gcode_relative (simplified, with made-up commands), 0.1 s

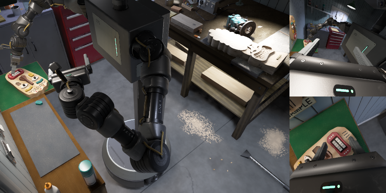R 521 -642 86, 49 -12 -86, -23 -97 0, 70. L 359 131 549, -35 -94 -7, -93 34 12, 110. Base. Camera 534 790 1056, -42 -53 -74, -79 61 0

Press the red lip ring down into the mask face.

T1 G91 G1 X0.2 Y0.1 Z-0.1 A0.0 B0.0 C-4.1 S69.6
